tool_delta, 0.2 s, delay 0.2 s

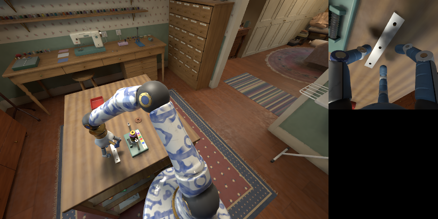R -304 660 333, 0 100 0, -86 0 -51, 55, tips 0 -35 146, 31 18 147, -30 18 147. Base. Camera 720, 0 72 70, 100 0 0

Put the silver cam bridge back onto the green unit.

R500500532500500500501i501500500m500500500 B500500500
